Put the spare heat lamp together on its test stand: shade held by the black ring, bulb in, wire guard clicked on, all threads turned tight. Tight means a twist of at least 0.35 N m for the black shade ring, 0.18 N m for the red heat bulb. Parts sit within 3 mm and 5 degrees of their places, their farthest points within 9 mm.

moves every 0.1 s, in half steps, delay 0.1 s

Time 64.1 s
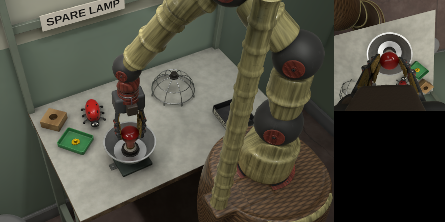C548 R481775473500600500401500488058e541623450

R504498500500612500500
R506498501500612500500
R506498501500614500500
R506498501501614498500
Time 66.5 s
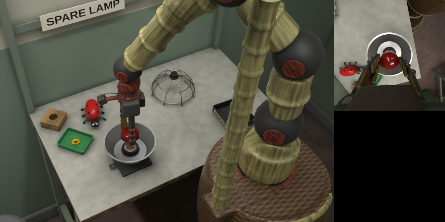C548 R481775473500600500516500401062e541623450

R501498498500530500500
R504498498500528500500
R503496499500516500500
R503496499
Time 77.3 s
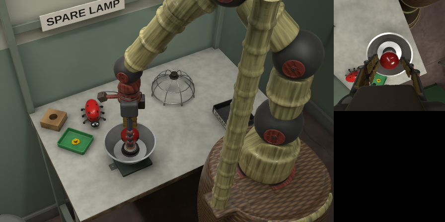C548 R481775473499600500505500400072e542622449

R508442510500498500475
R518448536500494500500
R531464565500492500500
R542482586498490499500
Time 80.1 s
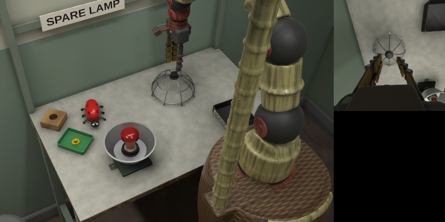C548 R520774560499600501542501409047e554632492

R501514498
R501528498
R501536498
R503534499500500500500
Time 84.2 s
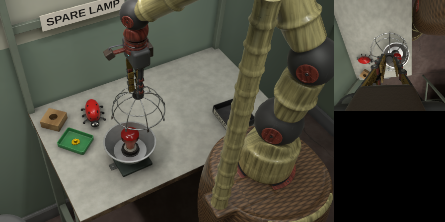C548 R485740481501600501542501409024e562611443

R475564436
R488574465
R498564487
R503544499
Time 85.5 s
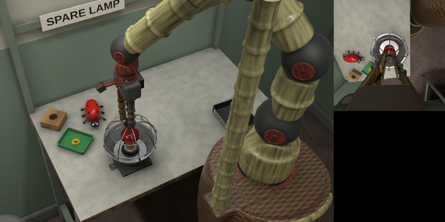C548 R481758473500600500542500409024e551616446

R498500499
R500504500
R503506499
R504508498
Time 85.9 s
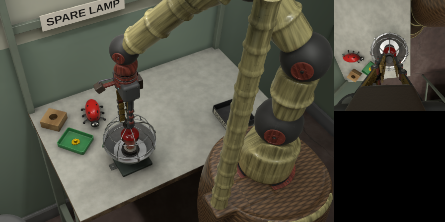C548 R480759473500600500542500409024e550617446

R504508498
R504508498
R503506499
R503506499
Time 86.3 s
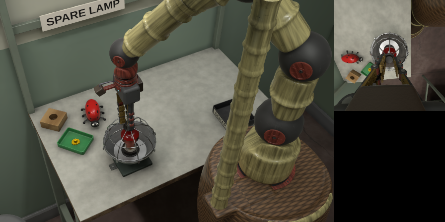C548 R480762473500600500542500409024e548618447

R503508499
R503512499
R503516499
R503522499
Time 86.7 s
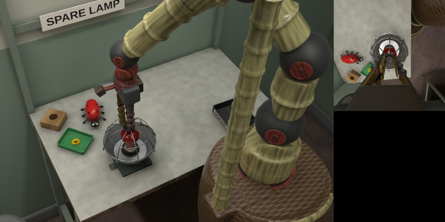C548 R480762473500600500542500409024e548618447

R503526499
R503530499
R501534498
R500498500
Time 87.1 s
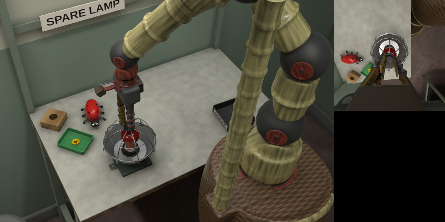C548 R480762473500600500542500409024e547618447

hold
hold
hold
hold
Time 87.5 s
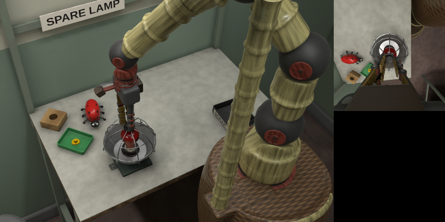C548 R480762473501600500542500409024e548618447

hold
R501496498
R501492498
hold
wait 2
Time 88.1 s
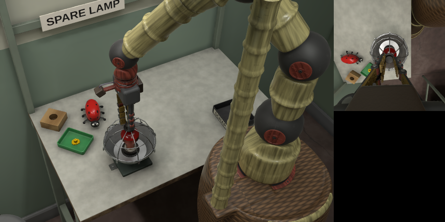C548 R480762473501600500542500409024e548618447

R501492498501500503511
hold
hold
hold
hold
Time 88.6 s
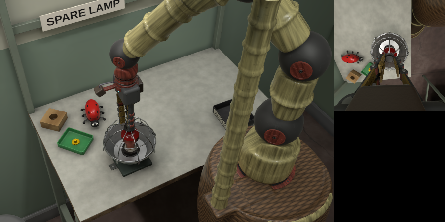C548 R480761472500600501542501409035e549617446

hold
R502494501500500500540
R503486499500500500540
R503470499500500500540
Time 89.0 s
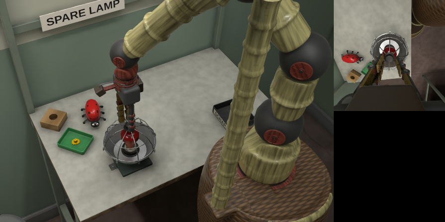C548 R480761473500600501542501409042e549617446

R504454498500500500540
R504438498500500500540
R503426499500500500540
R502426501500500500540
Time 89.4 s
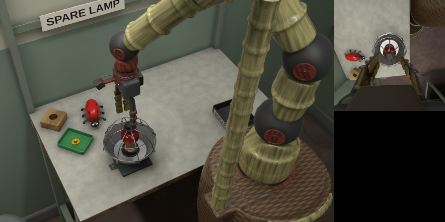C548 R480751472500600501542501409076e557613443

R502434501500500500540
R503448499498500499540
R501464498498500499534
R501480498
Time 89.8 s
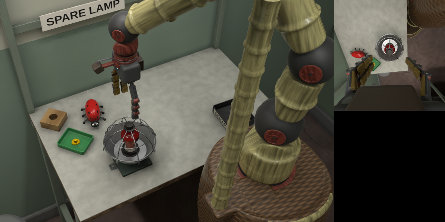C548 R480738473499600500542500409111e562611441

hold
hold
hold
hold
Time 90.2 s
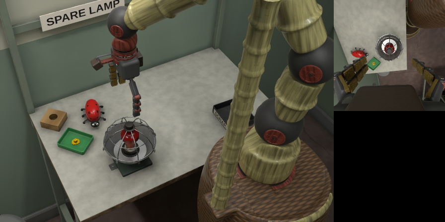C548 R480737472500600500542500409132e562611441

hold
hold
hold
hold
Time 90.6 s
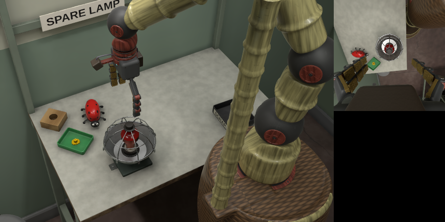C548 R480737472500600500542500409132e562611441

hold
hold
hold
hold
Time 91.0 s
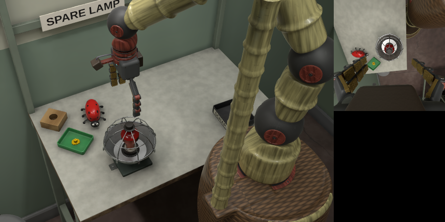C548 R480737472500600500542500409132e562611441

done
